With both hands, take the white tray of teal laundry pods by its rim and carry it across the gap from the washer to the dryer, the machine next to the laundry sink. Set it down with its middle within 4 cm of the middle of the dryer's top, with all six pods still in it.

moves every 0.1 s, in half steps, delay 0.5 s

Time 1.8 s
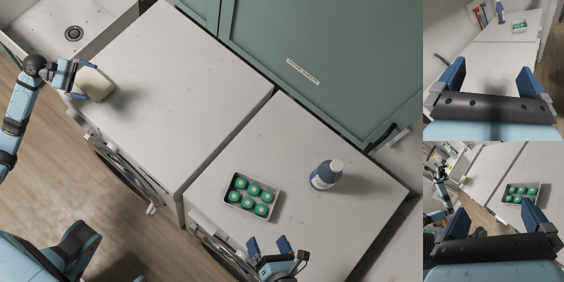C570 R552813295473533590589543511094e528864187 L416820418596514477473544414094e327882371

hold
R501504502499502498500 L512504493499500503500
R503510507497504497500 L534508483498500505500
R507518512496506495500 L561512470497500508500
R510524515495508491500 L585518459495500510500
R511530517494510490500 L601524451494498513500
R512532519491512488500 L612526445493498515500e564502499
R512534521491512488500 L616526441491498516500
R513534523491512488500 L619526442491498516500
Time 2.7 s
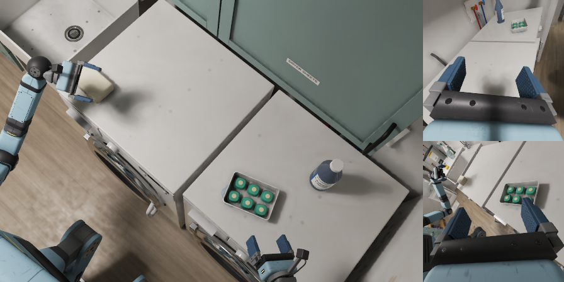C570 R552815297476535590591542508094e528864187 L423822414596517477472541413094e330883371

R512534521491512488500 L617526442493500515500
R512534521493512488500 L617526442493500515500
R510534522494512490500 L616526441493498515500
R512534521492512490460 L618526440493498515460
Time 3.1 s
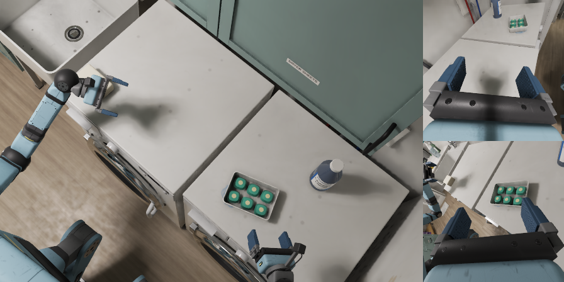C570 R555822301487542590594534498094e529863187 L447827403594526477469533411094e343883371

R512532521491512488460 L617526442493498515460
R512532521491512488460 L617526442491498516460
R512532519491512488460 L616526441491498516460
R512534519493512488470 L618526440493498515462
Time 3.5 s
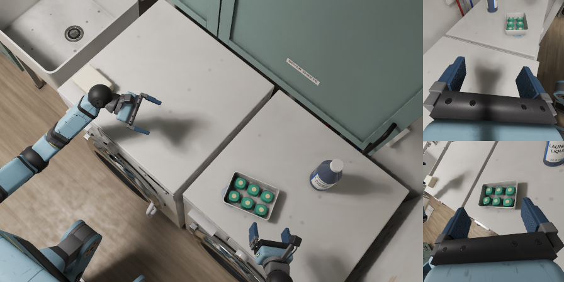C570 R558830306500549587596524487094e529863188 L476834388590537475465523409094e361880370

R512534521493512488500 L617526442493498515500
R512534521491512488500 L617526442493498515500
R510530520492512490500 L610524445493498515500
R508526516492510490500 L597522450495500515500e574448470
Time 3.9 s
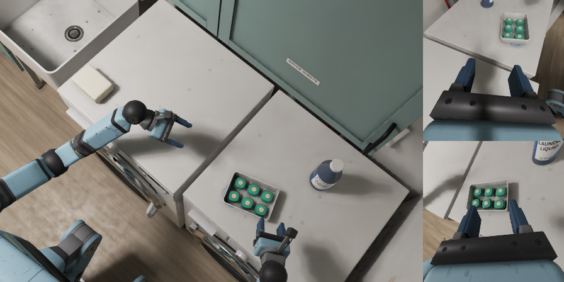C570 R560837310511553584596515478038e529864190 L499839377585545474464514408054e381875365

R507520512495508491500e494510517 L575518461495500510500e557454476
R505514509498506494500 L552512474496498506500
R504508505 L529506487497498503500
L511502496
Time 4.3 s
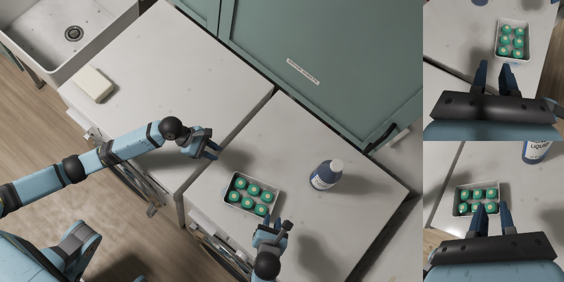C570 R563845315524557578594504467024e529865193 L527845363579554471463504407025e401866357

hold
R498500501
hold
R503508507 L506506500
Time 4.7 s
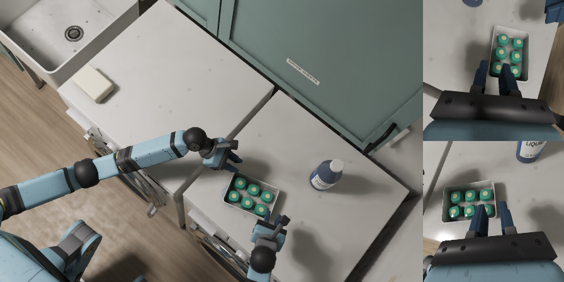C570 R564847317529558576593500464024e528867196 L537847358576557470464500407025e411858352

R505518518497502499500 L516516496
R506532528 L526534494501502502500
R508548533500502500500 L531550492501504502500
R508552527 L525552493
R504548516500502500500 L514546497
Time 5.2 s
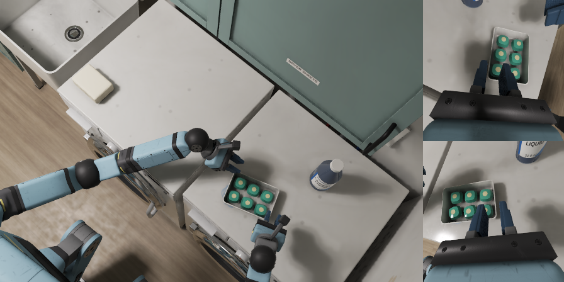C570 R564848318529557577593500464024e528867196 L538848358577557470464500407025e411858352

R502536506 L504536499
R499528503 L499528498
R500518500 L500516500
hold
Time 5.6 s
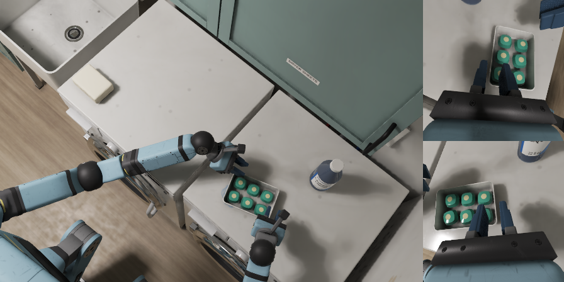C570 R566857324530558576593500463024e525871201 L544857356576558469462500407025e414857348

L500500500
R500498500500500500476 L500500500500500500476
hold
R500500500
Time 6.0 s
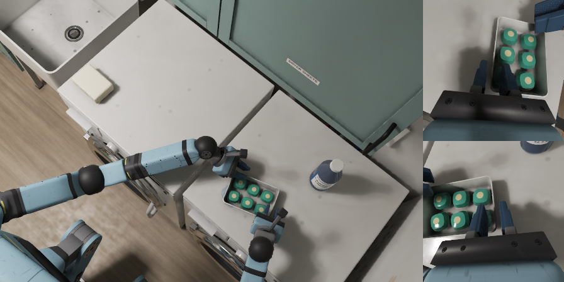C570 R566863325531558575593500462024e524873201 L544863356576558469462500407025e414858347

hold
hold
hold
hold
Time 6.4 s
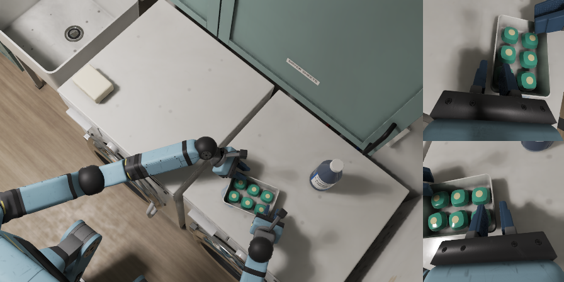C570 R566864325531558575593500462024e524873201 L544864356576558469462500407019e414858347

hold
R500498500 L500498500
R500486500 L500486500
R500470500 L500472500
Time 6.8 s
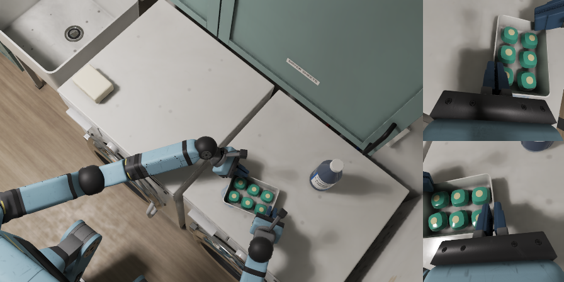C570 R566864325531558575593500462004e524873201 L544864356576558469462499407003e414858347

R500454500 L500456500
R500450500 L500448500
R500458500 L500456500e505482513
R500472500 L500470500e502486512
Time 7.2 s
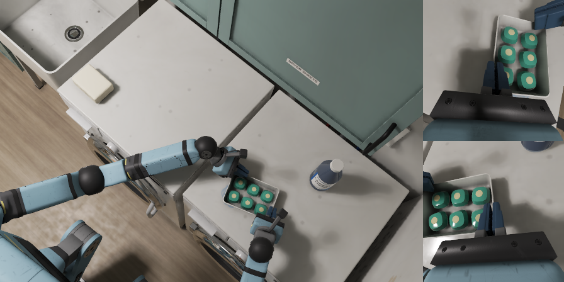C570 R566863325530558576593501462003e524872201 L544863356576557468462499408003e414858347

R500486500
hold
L499500498
hold
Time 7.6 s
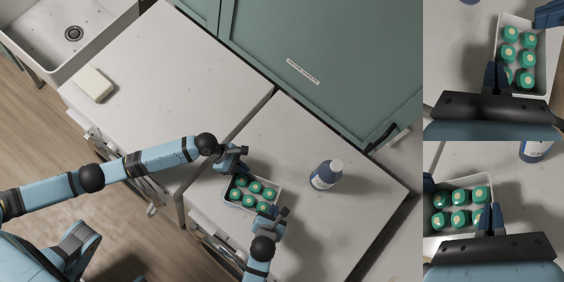C570 R566852325530558576593501462003e527869203 L544852356576557469462500408003e415855349

R497500503 L497498503
R487500518497500499500 L489498515503498501500
R477500535 L476500533
R461500555497498499500 L460502552500496500500
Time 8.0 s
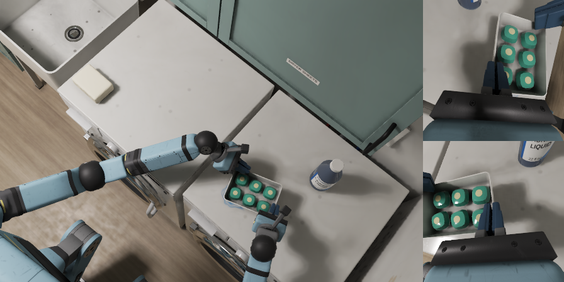C570 R566851325530558576593501462003e527869203 L544851356576557469462500407003e415854350

R452502570497496499500 L448502567
R441502582497496499500 L440502579503496501500
R435502589499496498500 L434502585503494501500e448520543
R434502591499494498500 L429502589500494500500e445518547
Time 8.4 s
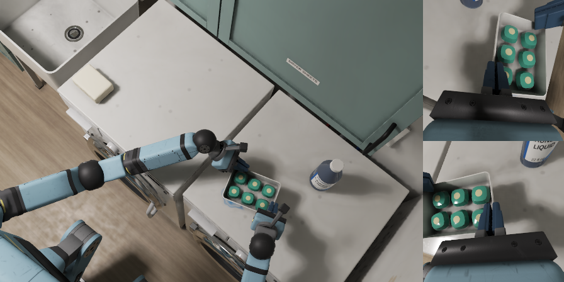C570 R564851329530558576593500463003e527869207 L541851360576558469463500407003e413855351

R435502593500494500500 L429502589500494500500e447514542
R435504593498496501500 L432504590501494502500e450510538
R434504591497496499500 L431504588501494502500e452508538
R434504591499496498500 L431504588502494499500e452506536
